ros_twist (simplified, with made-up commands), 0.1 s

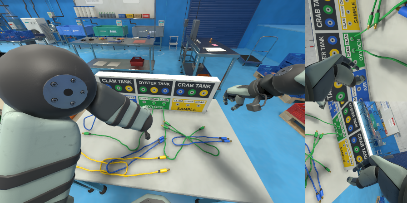R 478 -275 1075, 8 -19 -98, 91 42 -1, 10, tips 13 23 105, 13 56 105, 5 37 63, -8 34 55. L 511 123 916, 34 54 -77, -87 50 -3, 11, tips 13 -23 104, 12 -56 105, 6 -37 62, -8 -34 56. Base. Head 7 41. Camera 137 8 1369, 74 9 -66, 12 -99 0

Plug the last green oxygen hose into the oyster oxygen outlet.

right_twist: {linear: {x: 0.000, y: 0.018, z: 0.005}, angular: {x: 0.00, y: 0.00, z: 0.00}}
right_gripper: {position: 0.010}
right_thumb: {thumb_x: 0.000, thumb_y: 0.000, thumb_z: 0.000}
right_index: {index_x: 0.000, index_y: 0.000, index_z: 0.000}
right_middle: {middle_x: 0.000, middle_y: 0.000, middle_z: 0.000}
right_ring: {ring_x: 0.000, ring_y: 0.000, ring_z: 0.000}
left_twist: {linear: {x: 0.000, y: 0.016, z: -0.002}, angular: {x: 0.00, y: 0.00, z: 0.00}}
left_gripper: {position: 0.010}
left_thumb: {thumb_x: 0.000, thumb_y: 0.000, thumb_z: 0.000}
left_index: {index_x: 0.000, index_y: 0.000, index_z: 0.000}
left_middle: {middle_x: 0.000, middle_y: 0.000, middle_z: 0.000}
left_ring: {ring_x: 0.000, ring_y: 0.000, ring_z: 0.000}
cmd_vel: {linear: {x: 0.000, y: -0.061}, angular: {z: 0.00}}
head: {pan: 0.00, tilt: 0.00}
